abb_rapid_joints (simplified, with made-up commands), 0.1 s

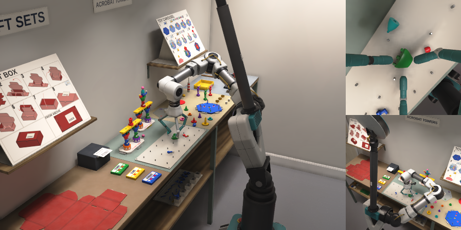R joints 138 37 -112 113 -74 85 65, 509 -115 17, 3 -14 -99, -100 -8 -2, 44, tips 0 -28 167, 25 14 167, -24 14 168. Torso joints 127. Camera -228 1682 1002, 35 -84 -40, -92 -39 0
MoveAbsJ [138.3,37.0,-112.3,112.8,-74.4,85.3,65.3], v10, fine, tool0;
g_MoveTo 43.6;
Set_thumb [0.0,-28.2,167.3];
Set_index [24.7,14.0,167.2];
Set_middle [-24.3,14.1,167.6];
Set_torso [127.5];

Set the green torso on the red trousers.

MoveAbsJ [138.0,37.2,-112.5,113.1,-74.7,85.1,64.9], v40, fine, tool0;
g_MoveTo 43.8;
Set_index [24.8,13.9,167.1];
Set_middle [-24.6,13.8,167.5];
